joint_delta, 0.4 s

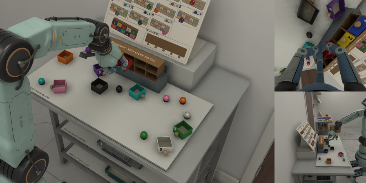R joints -8 -13 117 -5 36 6, 456 49 925, 45 4 -89, 89 7 45, 5, tips 0 -5 145, 12 5 146, -12 6 146. Torso joints 60. Base. Camera -250 -589 1732, 57 43 -70, 63 -78 3

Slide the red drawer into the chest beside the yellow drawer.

R497514482486510520495t500504498i489497495m512497494 B500500500
